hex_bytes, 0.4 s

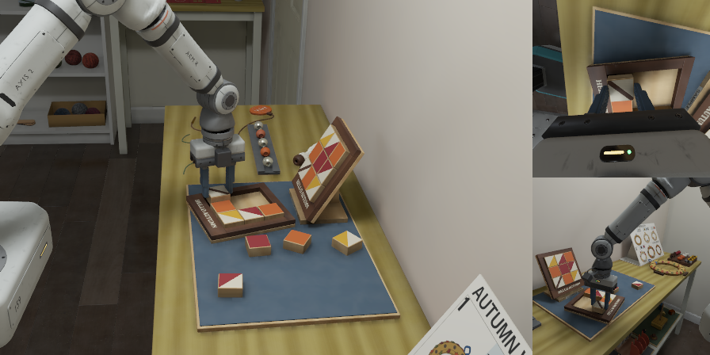R -82 720 1277, 0 100 0, 92 0 39, 45. Base. Camera 780, 2 47 88, 100 -4 0

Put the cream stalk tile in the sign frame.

7FE7F5874800800800AA7800800800
